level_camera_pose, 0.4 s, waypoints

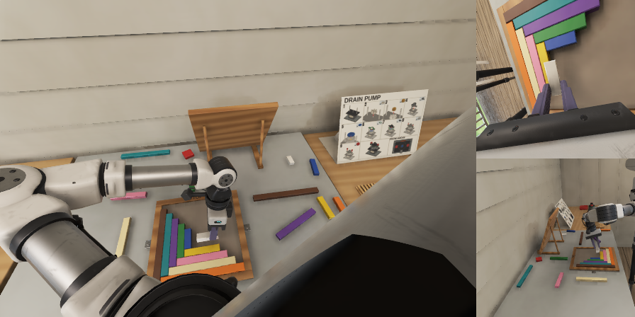R -77 587 238, -16 94 -30, -16 28 95, 21. Base. Camera 657, 0 73 68, 100 0 0
R481647309484594470484528595021 B500500500

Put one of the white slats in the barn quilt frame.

R481647310484594470484528595012 B512519500
